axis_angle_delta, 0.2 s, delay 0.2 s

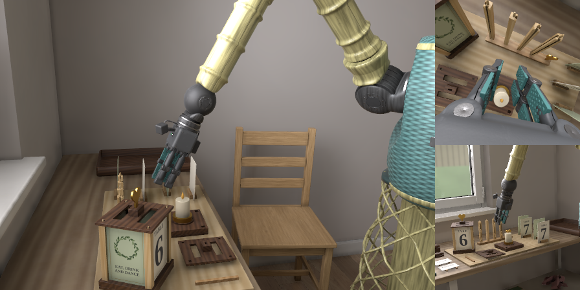R 708 -552 922, 37 -22 -90, -50 -87 0, 28. Base. Camera 1324 176 1275, -73 -63 -26, -66 75 3

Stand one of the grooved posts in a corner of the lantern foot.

position: 8.1 -3.3 1.8; rotation: -0.10 -0.21 -0.97 3.9
base: 0.0 0.0 0.0
